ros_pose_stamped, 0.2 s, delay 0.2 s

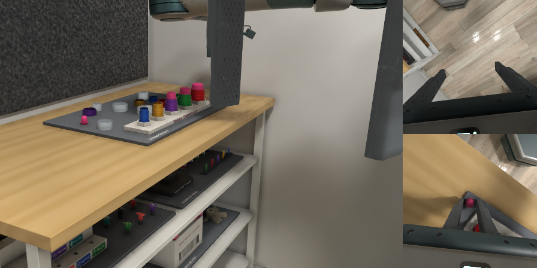R 53 -729 32, 0 0 -100, 64 77 0, 34. L 716 115 266, 0 0 -100, 0 100 0, 128. Base. Camera 951 310 341, -60 -74 -30, -79 62 3
right_pose: {position: {x: 0.0530, y: -0.7286, z: 0.0315}, orientation: {x: 0.341, y: 0.940, z: -0.001, w: 0.001}}
right_gripper: {position: 0.0337}
left_pose: {position: {x: 0.7162, y: 0.1146, z: 0.2661}, orientation: {x: 0.000, y: -1.000, z: -0.001, w: 0.001}}
left_gripper: {position: 0.1280}
base: {forward: 0.0000, left: 0.0000, turn_left: 0.000}

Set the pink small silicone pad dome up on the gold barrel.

right_pose: {position: {x: 0.0524, y: -0.7277, z: 0.0304}, orientation: {x: 0.341, y: 0.940, z: -0.001, w: 0.001}}
right_gripper: {position: 0.0000}
left_pose: {position: {x: 0.7162, y: 0.1146, z: 0.2661}, orientation: {x: 0.000, y: -1.000, z: 0.000, w: 0.000}}
